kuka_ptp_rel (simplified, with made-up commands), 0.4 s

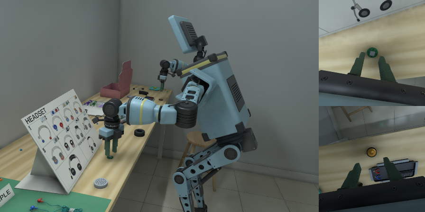R joints 111 60 -76 103 87 -96 24, 511 -341 95, 1 1 -100, -32 95 1, 56. L joints 142 110 -112 95 -98 89 -22, 283 679 33, -1 0 -100, -13 -99 0, 34. Torso joints 345. Base. Camera -296 1514 586, 38 -87 -30, -90 -43 10

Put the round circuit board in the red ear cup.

L: PTP_REL {A1 -1.00, A2 -0.24, A3 -2.08, A4 -0.52, A5 0.19, A6 -3.06, A7 -0.03}
